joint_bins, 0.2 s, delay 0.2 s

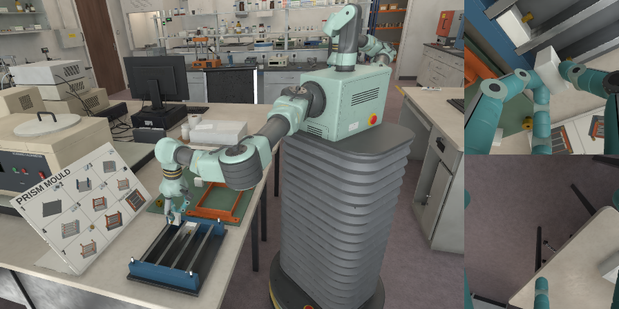R joints 107 66 -65 134 -114 147 153, 285 -299 373, 0 0 -100, 72 70 0, 142, tips 0 -82 147, 71 41 147, -71 41 147. L joints 104 121 -111 109 -131 95 91, 168 635 103, 7 6 -100, -64 77 0, 11, tips 0 27 146, 5 -4 146, -6 -3 145. Torso joints 351. Base. Camera -598 861 692, 76 -47 -44, -55 -84 -6

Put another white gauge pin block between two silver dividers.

128 128 128 128 128 128 128 255 128 128 128 128 128 128 128 128 128 129 129 125 123 135 125 121 17 128 128 128 128 128 128 128 128 128 128 128 128 128
